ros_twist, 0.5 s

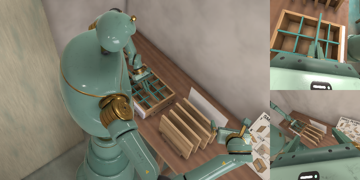R 458 -334 570, 28 79 -55, 94 -34 -1, 110. L 290 248 81, 30 -58 -76, -89 -47 1, 5. Base. Camera -49 -840 1566, 14 59 -80, 98 -18 4

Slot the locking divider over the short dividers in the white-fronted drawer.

right_twist: {linear: {x: 0.000, y: 0.000, z: 0.000}, angular: {x: 0.00, y: 0.00, z: 0.00}}
right_gripper: {position: 0.110}
left_twist: {linear: {x: 0.000, y: 0.000, z: -0.024}, angular: {x: 0.00, y: 0.00, z: 0.00}}
left_gripper: {position: 0.000}
cmd_vel: {linear: {x: 0.000, y: 0.000}, angular: {z: 0.000}}
